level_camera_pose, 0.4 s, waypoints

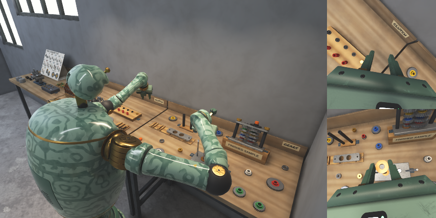R 217 627 833, 32 78 53, 86 0 -51, 36. L -138 651 1334, 6 87 49, 99 0 -12, 41. Base. Camera 1648, -1 49 87, 100 2 0
R554657458532578553586500449036 L465663583506587549599500488041 B500500500

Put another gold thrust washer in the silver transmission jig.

R562658448530578554588500452026 L465663584
